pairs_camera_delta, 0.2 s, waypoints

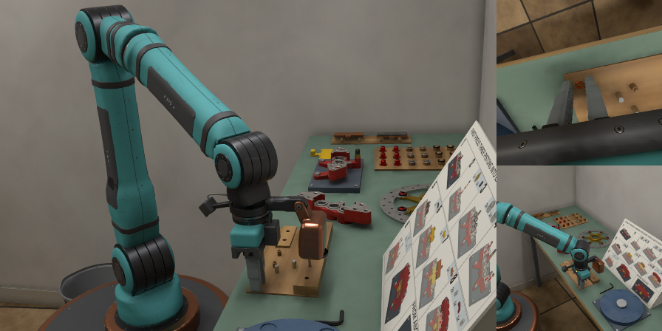R 16 203 916, 9 94 32, 25 -33 91, 17. Camera 505, -9 -94 -32

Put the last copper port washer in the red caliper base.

position x=-1 y=+0 z=+1 grip=-17
